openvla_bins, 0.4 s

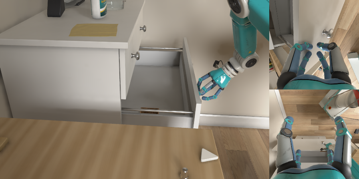R 589 -288 1034, 0 88 47, -77 30 -56, 126, tips 0 -73 123, 72 0 123, 0 72 123, -72 0 123. L 264 15 1063, -64 63 45, 53 -7 85, 25, tips 0 19 124, 14 0 121, 0 -19 123, -20 0 123. Camera 1212, 0 -88 -47

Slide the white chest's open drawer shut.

128 128 128 128 128 128 255 128 128 128 128 128 128 128 128 128 128 128 128 58 127 135 144 96 166 50 128 128 128 132 128 129 128 128 128 128 128 128
